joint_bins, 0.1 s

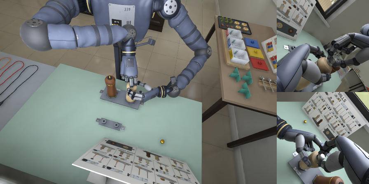R joints 94 7 -99 124 55 -95 113, 380 63 187, -1 1 -100, 100 9 0, 12, tips 15 33 124, 24 59 125, 6 60 125, -10 42 56, -22 42 51. L joints 22 53 -53 104 154 -42 -19, 383 67 150, -50 -87 0, -87 50 0, 47, tips 15 -15 124, 24 -76 125, 7 -77 126, -10 -43 56, -22 -42 51. Torso joints 770. Base. Camera 788 42 711, -55 8 -83, 1 100 9

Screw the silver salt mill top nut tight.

127 116 129 113 146 111 164 0 128 128 128 128 128 128 128 128 128 128 128 128 128 128 128 128 128 128 128 128 128 128 84 128 128 128 128 128 128 128 128 128 128 128 128 128 128 128 128 128 128 128
